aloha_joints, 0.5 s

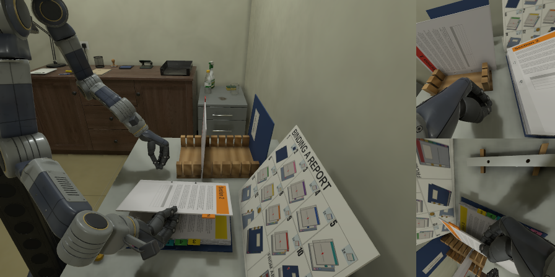R joints 92 16 -36 66 61 -90 65, 387 -404 104, 69 73 -2, 9 -11 -99, 0, tips 16 40 123, 21 54 125, 4 54 124, -13 54 122, -28 51 109. L joints 19 16 -84 81 -10 -55 85, 381 -105 50, -7 -39 -92, -99 -6 10, 0, tips 15 -42 124, 22 -51 126, 4 -49 125, -12 -51 122, -28 -53 109. Torso joints 680. Base. Camera 339 -854 561, 26 84 -48, 96 -29 1
[0.325, 0.278, -1.466, 1.422, -0.180, -0.953, 1.487, 0.00, 0.015, -0.042, 0.124, 0.022, -0.051, 0.126, 0.004, -0.049, 0.125, -0.012, -0.051, 0.122, -0.028, -0.053, 0.109, 1.608, 0.277, -0.627, 1.150, 1.063, -1.578, 1.134, 0.00, 0.016, 0.040, 0.123, 0.021, 0.054, 0.125, 0.004, 0.054, 0.124, -0.013, 0.054, 0.122, -0.028, 0.051, 0.109, 0.680, 0.000, 0.000, 0.000]

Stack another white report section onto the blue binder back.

[0.324, 0.278, -1.466, 1.422, -0.180, -0.953, 1.487, 0.00, 0.015, -0.044, 0.123, 0.021, -0.049, 0.125, 0.004, -0.049, 0.125, -0.012, -0.051, 0.122, -0.028, -0.053, 0.109, 1.544, 0.173, -0.595, 1.333, 0.723, -1.467, 1.212, 0.00, 0.019, 0.064, 0.112, 0.020, 0.042, 0.119, 0.005, 0.049, 0.122, -0.012, 0.052, 0.121, -0.028, 0.051, 0.109, 0.680, 0.000, 0.000, 0.000]
